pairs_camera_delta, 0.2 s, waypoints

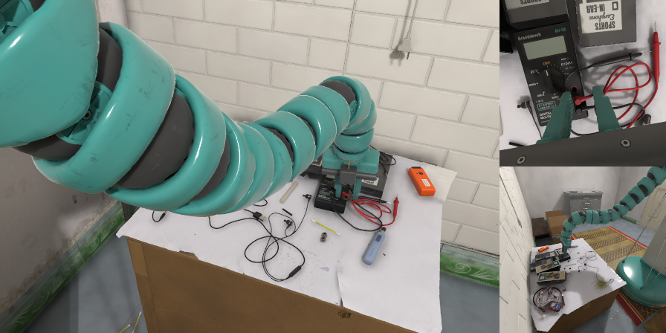R 219 58 921, 11 69 72, 96 13 -27, 27. Camera 627, 2 -81 -59

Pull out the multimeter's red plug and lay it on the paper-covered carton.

position x=+0 y=+4 z=+2 rotation rx=+1.9 ry=-3.4 rz=+4.7 grip=-27
